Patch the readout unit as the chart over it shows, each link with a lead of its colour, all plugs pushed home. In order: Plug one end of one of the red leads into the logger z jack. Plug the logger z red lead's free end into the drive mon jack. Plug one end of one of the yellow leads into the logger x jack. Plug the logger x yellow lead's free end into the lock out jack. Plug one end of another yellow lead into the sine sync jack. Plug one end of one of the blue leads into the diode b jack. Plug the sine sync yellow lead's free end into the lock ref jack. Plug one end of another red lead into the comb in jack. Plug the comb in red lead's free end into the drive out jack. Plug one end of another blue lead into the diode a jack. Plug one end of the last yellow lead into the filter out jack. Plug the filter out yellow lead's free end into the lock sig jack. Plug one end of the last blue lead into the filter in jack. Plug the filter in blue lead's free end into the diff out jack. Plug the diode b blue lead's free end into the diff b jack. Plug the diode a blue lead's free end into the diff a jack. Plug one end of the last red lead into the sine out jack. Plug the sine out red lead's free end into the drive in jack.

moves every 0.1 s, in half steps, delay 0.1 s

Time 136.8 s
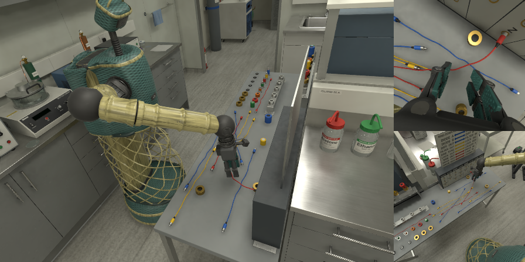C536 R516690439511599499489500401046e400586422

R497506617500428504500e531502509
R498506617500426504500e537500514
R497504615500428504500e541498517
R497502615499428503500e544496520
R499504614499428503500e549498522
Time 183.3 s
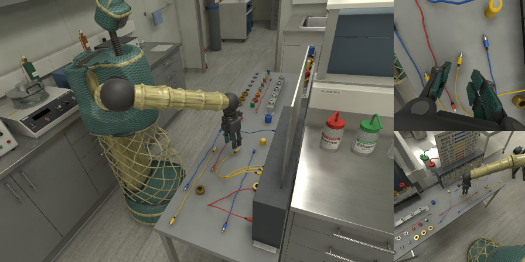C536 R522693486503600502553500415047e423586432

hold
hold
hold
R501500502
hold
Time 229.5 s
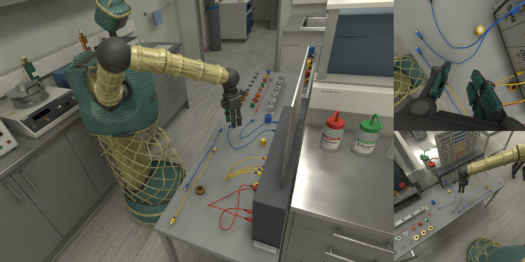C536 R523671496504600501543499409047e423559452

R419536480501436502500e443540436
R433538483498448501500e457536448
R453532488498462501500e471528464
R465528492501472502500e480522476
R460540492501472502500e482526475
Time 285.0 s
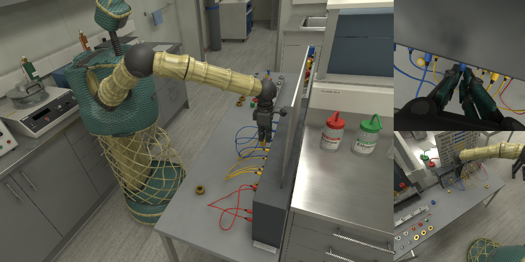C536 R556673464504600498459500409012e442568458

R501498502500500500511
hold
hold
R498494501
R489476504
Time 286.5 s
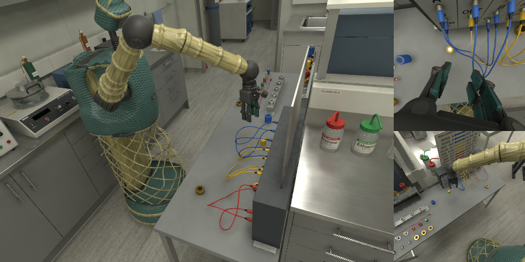C536 R547667504502600497422500437046e441550480

R533512625502552499500e549494610
R533512625502550499500e547502612
R535512626502550499500e546506615
R535516626500550500500e544512614
R535520624500550500500e540520611
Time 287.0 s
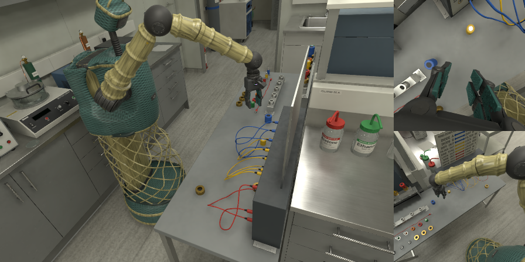C536 R557671538501600496402500480046e455549511

R534528622502548499500e538530610
R533534620502546499500e537538608
R532540618502544499500e535544598
R531546614499542498500e540554566
R529552604499538498500e546564536
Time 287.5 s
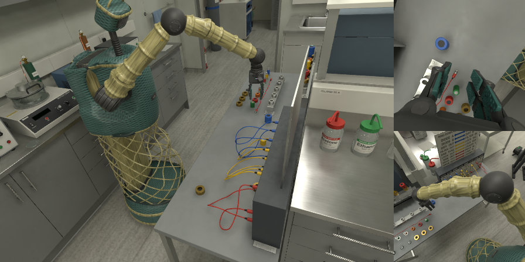C536 R566680571498600496403499524046e467558541

R525554587502532499500e540562532
R516552552502520499500e531548514
R506544521e524534489
R503526501e514520482
hold
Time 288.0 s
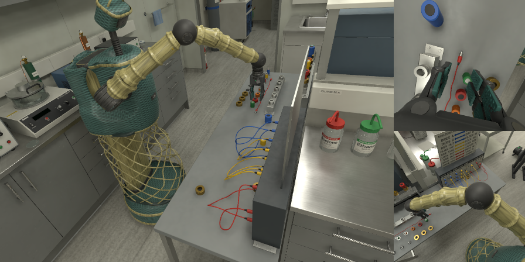C536 R570693588498600496410500543046e477572547

hold
R498498501
hold
hold
R499500496
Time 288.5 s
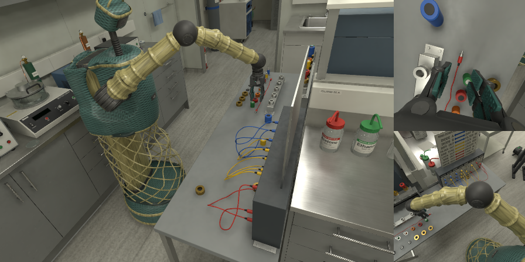C536 R571694587498600496410500543046e477573546

R499500496
hold
hold
hold
R504522500500504500474
R510546498
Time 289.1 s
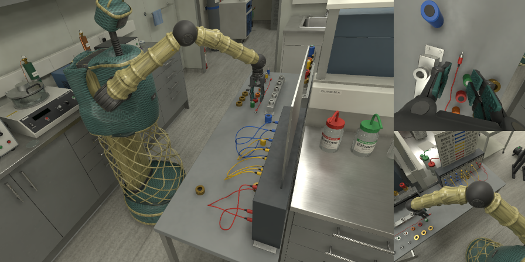C536 R570694587498600496410500543046e477573546

R508556499500502500500
R504552500
R500546500e515528501
R500542500e514526497
R499534498
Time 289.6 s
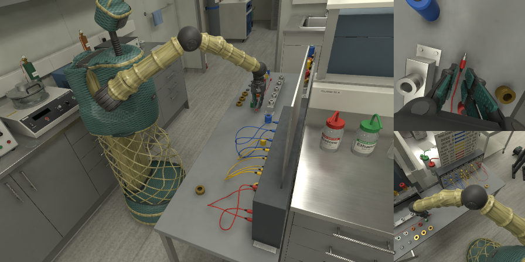C536 R572707587498600497410500545020e482581547

R500520500500502500480
R500506500
hold
hold
R500498500500498500500
R498474494500494500500
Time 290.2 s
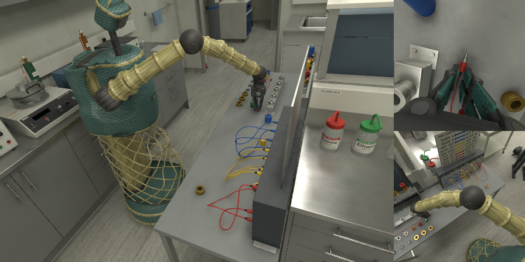C536 R572711586498600497411500545012e483584547

R495442487500490500500
R493414475500484500500
R489406461500480500500e469442454
R485416439500476500500e469442435
R480428415500472500500e467446420
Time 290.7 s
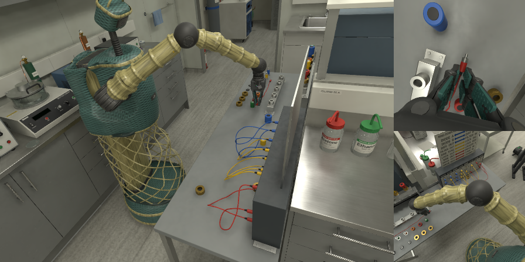C536 R571696581499600496406500535012e478573541

R476442398501470502500e466452410
R474452388501468502500e465460404
R474456382498466501500e462464401
R475460383498468501500e459472404
R475458383498468501500e456476403
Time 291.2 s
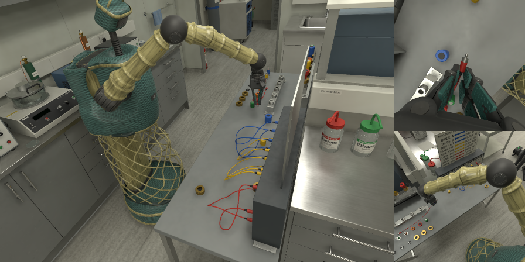C536 R564680553500600496400500506012e467560517

R473458384498468501500
R473458384501468502500
R473460384501466502500e448490404
R468464382498466501500e446494403
R462470379498468501500e441498407
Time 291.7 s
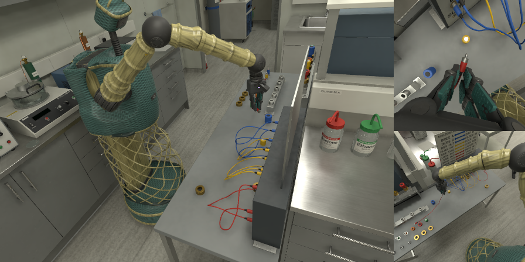C536 R557669522501600497403500475012e453555490

R457480382498468501500e439502408
R455488382500466500500e437508408
R452494386500466500500e437510413
R447502385498466501500e433516414
R444506387498468501500e432520417
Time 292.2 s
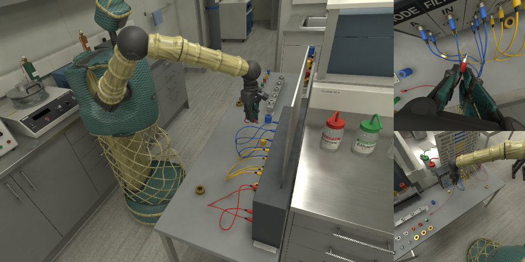C536 R545664489503600498416501446012e436556465

R444506387498468501500e429524420
R444506387498468501500e428528425
R444508387498468501500e429532427
R451508390500466500500e434536433
R461512397500468500500e445538442
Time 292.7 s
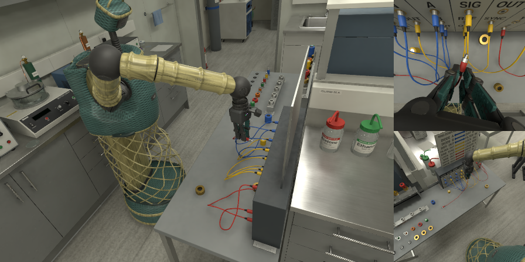C536 R529665458503600498436500423012e416563443

R479518416498474501500e469536458
R500520438498480501500e495530476
R520522462498484501500e518526491
R531520482498490501500e530520501
R537518486498494501500e537518507
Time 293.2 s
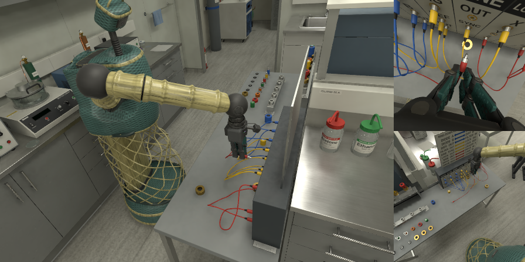C536 R525670437503600499456501410012e409572433

R540514487e535516508
R524508491499498498500
R507502497
hold
hold
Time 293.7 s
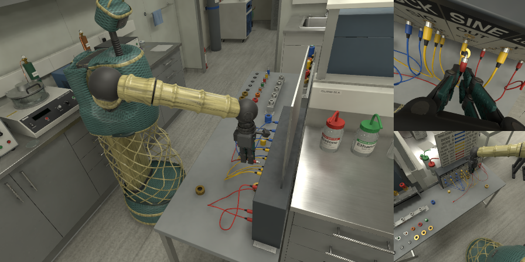C536 R533674434503600499459500409012e416576434

hold
hold
R500498504
hold
hold
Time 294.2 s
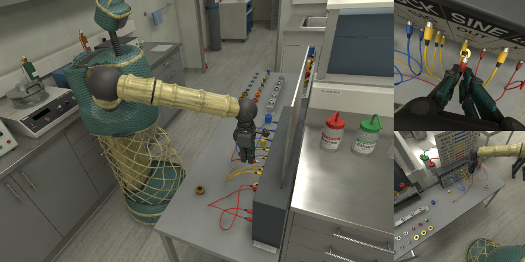C536 R533674434504600499459500409012e416576434

hold
hold
R516494498
R531492497501500502500
R532494494
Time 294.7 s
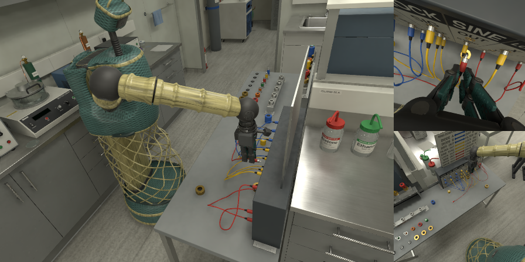C536 R535673434503600499459500409012e417576435

R527498492
R518498491
R515498494
R516498496
R517496494
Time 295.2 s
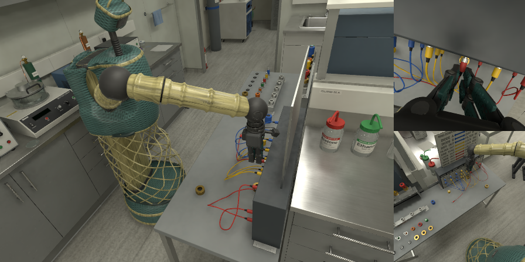C536 R541672432502600499459500409012e424578437

R517498494
R519498493
R517498494
hold
hold
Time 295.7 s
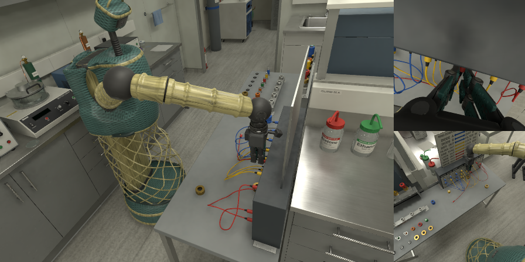C536 R542672431501600500459500409012e427579438

R504498499e491500493
R496498501
hold
R497496503
hold
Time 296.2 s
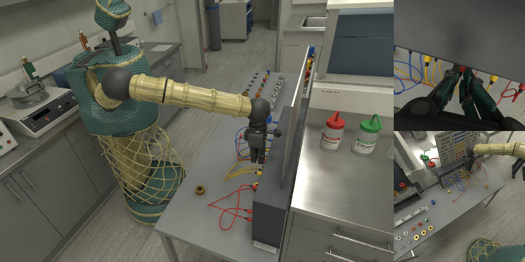C536 R542673431502600499459500409012e425578437

hold
R499496503500500500511
hold
R501496502
R501494502
R493478505
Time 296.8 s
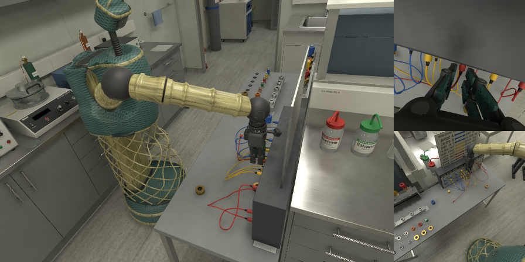C536 R542672431502600499459500409023e425578437

R478460510
R449460524e446472488
R423472529500500500512e426472479
R416484504499500498500e416482472
R422492470e419496467
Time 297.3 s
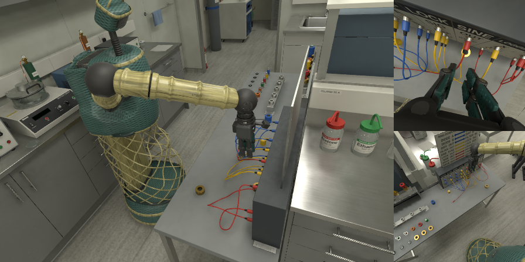C536 R530664436503600499459500409032e414572435

R433500431499500498500e426512462
R446502403499500498500e436524462
R455504389499500498500e446530465
R462502388499500496500e452532469
R463502388497500497500e457532472
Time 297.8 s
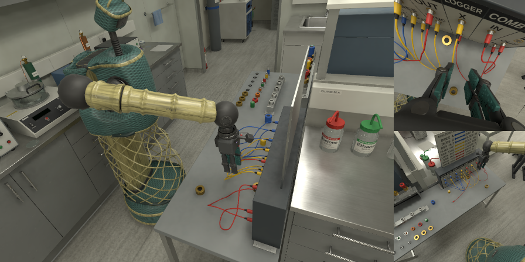C536 R514664413506600498459501409035e395576426

R465504391497500497500e467532476
R485518405497500497500e492528484
R507534424e517530489
R528542451
R537544473
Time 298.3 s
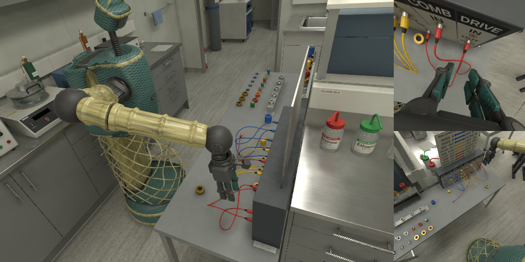C536 R510669387509600497459501409035e390585420

R535538486497500499500
R529530493
R518516497
hold
hold
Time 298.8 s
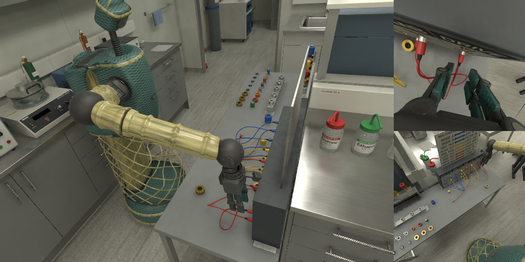C536 R517677383509600496459500409035e400589421

hold
hold
R511512502500500500494
R520524503
R519532504
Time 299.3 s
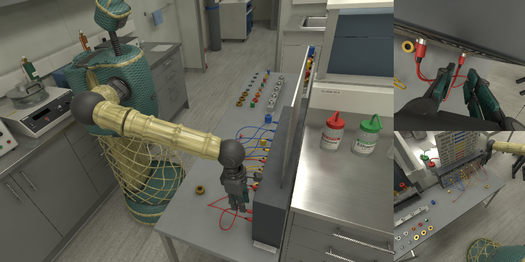C536 R519679384509600496459500409029e401589421

R510530503
R503528501
R500522500e502514495
R500514500
hold
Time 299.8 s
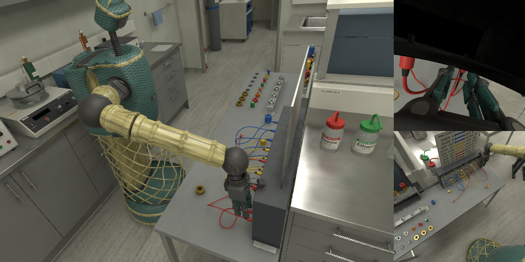C536 R521687384509600496459500409029e405593421

R499498503
R500498504500500500471
hold
R500498500
hold
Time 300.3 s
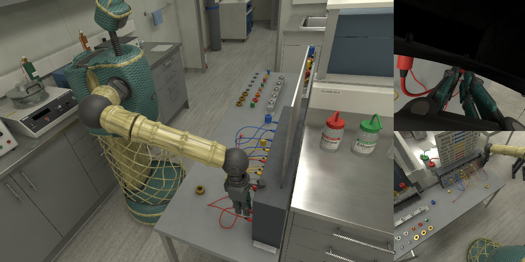C536 R520687384509600496459500409012e405593421

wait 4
R501496504
hold
hold
R503494501
R504492500499500498500
R506492500
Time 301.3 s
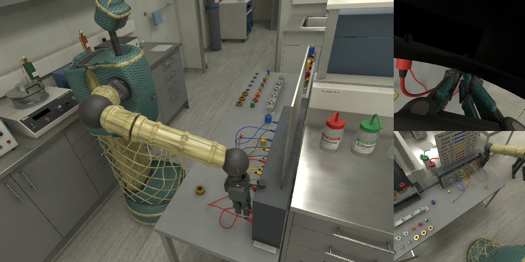C536 R520687384508600497459501409011e405593421

R510492498
R512494498
R514494497
hold
hold
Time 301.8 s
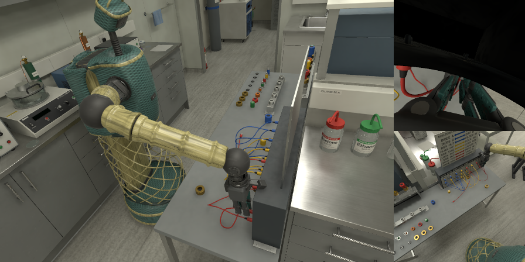C536 R521687384508600497459501409011e406593421

R504494500
R498496505
R496494506
hold
hold
R500494506499498498512
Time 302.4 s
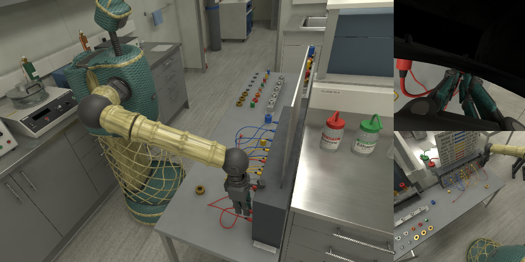C536 R521687384509600496458500409011e405592421

R500494504
R502494506
R501492504
R496472501
R488446502e479480502
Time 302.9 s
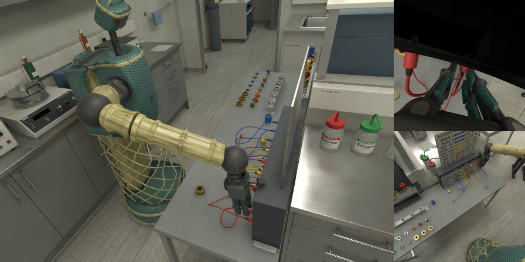C536 R521686384510599496459500409023e405592421

R478422510e466472500
R467416521e453466501
R448436533e434470495
R434464547501494502523e420484488
R446484572501482502500e434492489
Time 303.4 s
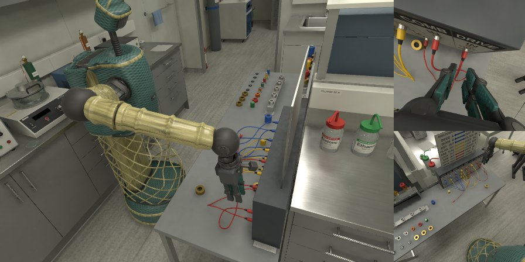C536 R513668388510599496459500409023e393585421

R473496598501470502500e463492497
R504500616500460504500e498488505
R524498626500454504500e521486511
R532498629501450504500e535486514
R532500629501450502500e540488515
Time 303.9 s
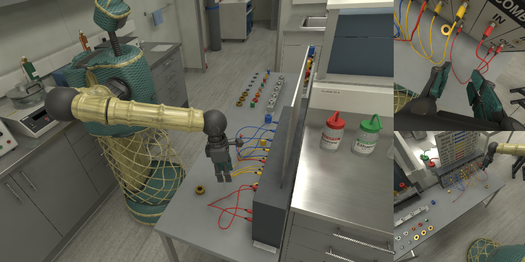C536 R508667413509600498487500401046e385581421

R533500626501452502500e544490515
R531502621501452502500e550490517
R530506613501452502500e551490521
R532506616501452502500e557488525
R532504623501452502500e562488528
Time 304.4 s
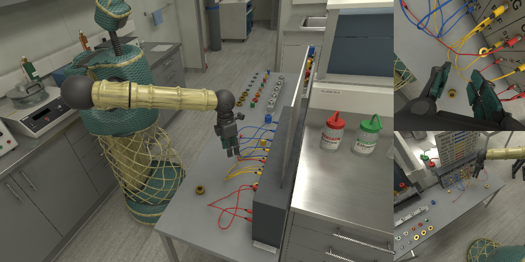C536 R517667446507600502532499405046e398577426

R533504625500452500500e565490531
R531516621500454500500e569494534
R530526617500456500500e574500536
R531534614500458500500e576504537
R530542613500460500500e580510540
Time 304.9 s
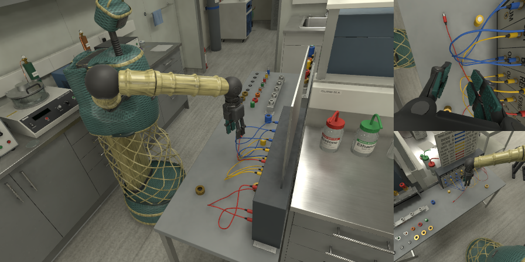C536 R526670479504600503569500428046e416574435

R529550609500462500500e580514542
R527556605500462500500e582518546
R526558595500466500500e575522544
R522558579500474500500e566526539
R512552549500484500500e545524523
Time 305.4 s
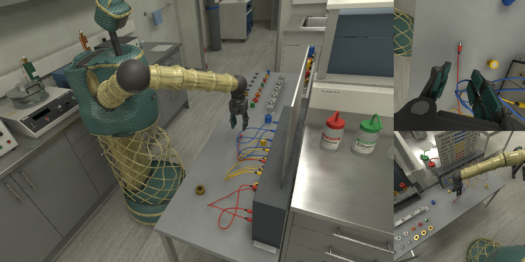C536 R534684507501600503590500457046e438577447

R505544518e524520508
R501526502
hold
hold
hold
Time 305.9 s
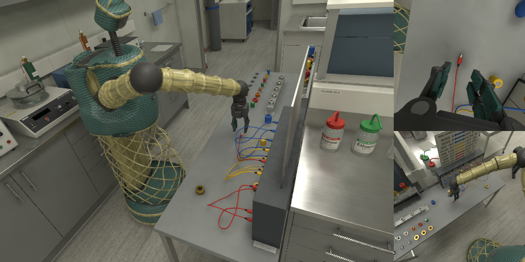C536 R535693514501600504593500464046e445581450

hold
R496522500500498500477
R494546500
R494560502
R496558501e519530499
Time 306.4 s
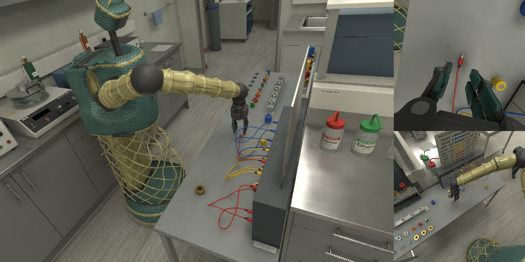C536 R535698514501600504593500464030e446583451

R496550501
R497540499
R500526500
R501516502500500500477
R501508502
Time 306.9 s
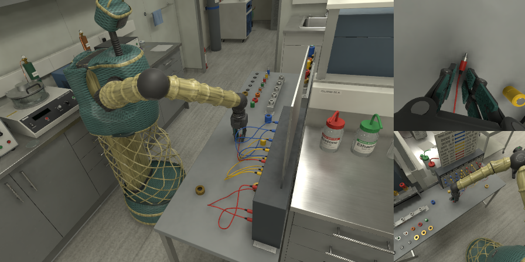C536 R534710514501600504593500464023e450589451

hold
hold
R500498500
R498474494500502500500
R496444489500506500500e472474489
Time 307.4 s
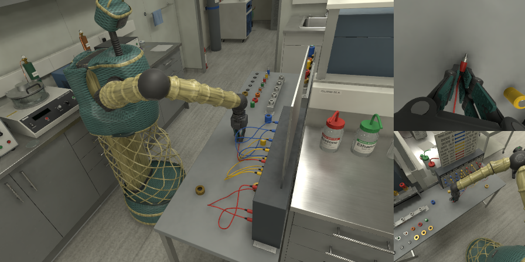C536 R534711514501600504593501464012e450589451

R494418485500508500500e463464486
R494406483500510500500e458460486
R495402481500510500500e457458489
R493404475498512501500e454460487
R486414458500518500500
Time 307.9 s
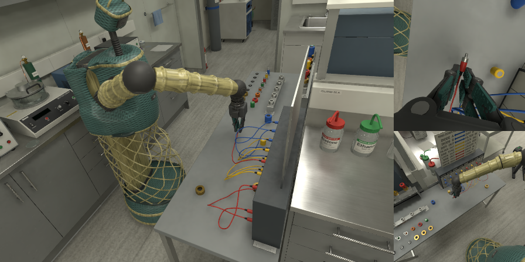C536 R533688509502600504590500457012e440579448

R481424434500526500500
R474450409501534502500e431484464
R469476392501540502500e430498456
R468490382501542502500e426504453
R467490380498542501500e429504459
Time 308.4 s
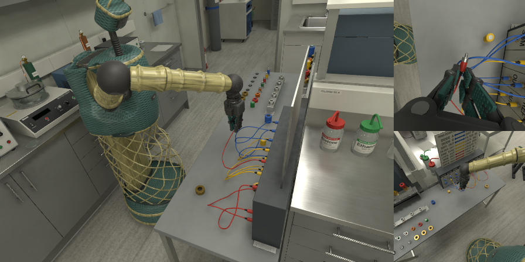C536 R526673486503600504573500432012e422573439

R465492381498544501500e432508462
R465490381498544501500e433508464
R466492378498542501500e436510467
R468492382498542501500e440512472
R468492382498542501500e444512477
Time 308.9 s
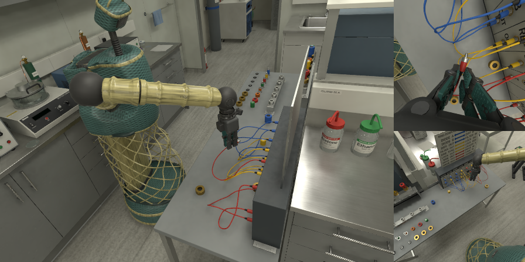C536 R516671453504600502541500409012e403576428

R466492382499542503500e447510480
R466490383501544502500e452514480
R467490380500544500500e454514481
R467492380498542501500e461516483
R468492382498542501500e469514486
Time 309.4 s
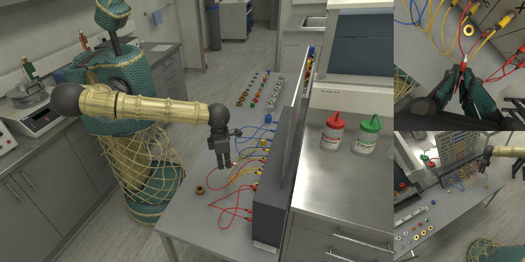C536 R507668420504600501501501400012e388580422

R473496386498542501500e479512491
R483498393498540501500e495512493
R498504415498534501500e512508498
R512512442498524501500e527504503
R525518465496516501500e538504505
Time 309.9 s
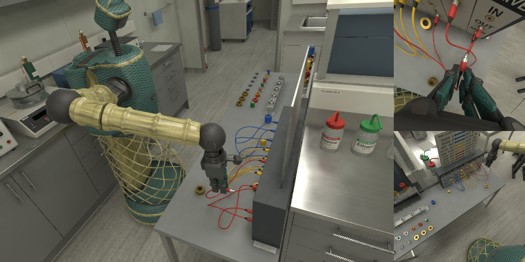C536 R502668393504600500466501406012e384584419

R533518481498510501500
R540516487497506499500
R537514486497504499500
R524508491
hold
